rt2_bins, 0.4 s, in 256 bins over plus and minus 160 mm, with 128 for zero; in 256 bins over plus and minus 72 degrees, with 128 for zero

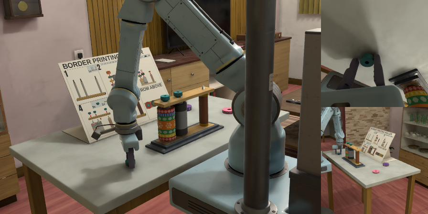R 389 178 18, 0 0 -100, 87 -49 0, 38. Base. Camera -436 779 489, 71 -64 -30, -68 -73 -5

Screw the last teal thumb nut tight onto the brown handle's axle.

0 128 128 128 128 128 128 174 128 128 128
